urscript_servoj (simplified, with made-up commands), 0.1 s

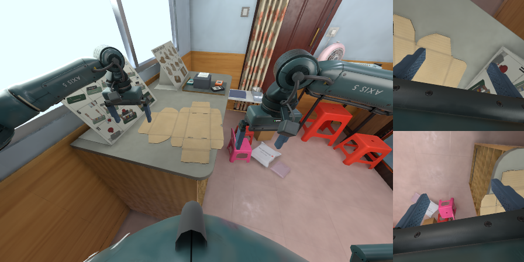R joints 101 53 -86 122 -78 97 -110, 369 -192 152, 0 0 -100, 0 100 0, 110. L joints 88 40 -75 84 -93 104 -137, 525 229 138, 0 0 -100, 0 100 0, 110. Torso joints 345. Base. Head -2 42. Camera 113 -2 440, 74 -2 -67, -3 -100 0
right: servoj([1.7604, 0.9268, -1.5067, 2.1280, -1.3584, 1.6894, -1.9231])
right: rq_move(0)
left: servoj([1.5336, 0.7030, -1.3038, 1.4693, -1.6258, 1.8083, -2.3855])
left: rq_move(0)
set_torso([0.345])
set_base([0.000, 0.000, 0.0000])
set_head([-0.0269, 0.7312])

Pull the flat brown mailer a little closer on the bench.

right: servoj([1.7606, 0.9249, -1.5068, 2.1274, -1.3586, 1.6894, -1.9218])
left: servoj([1.5333, 0.7034, -1.3040, 1.4679, -1.6258, 1.8082, -2.3872])
set_base([0.002, -0.035, 0.0560])
